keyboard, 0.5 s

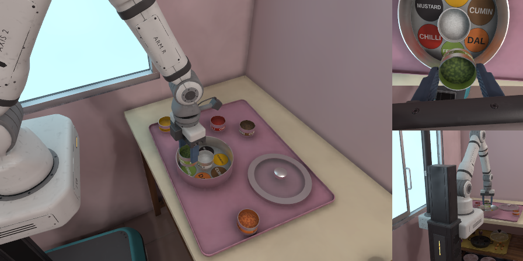R -32 572 524, -1 100 -1, 53 0 -85, 55. Base. Camera 680, -1 68 73, 100 2 0

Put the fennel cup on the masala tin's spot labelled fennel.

> a3 f8 w7 x5
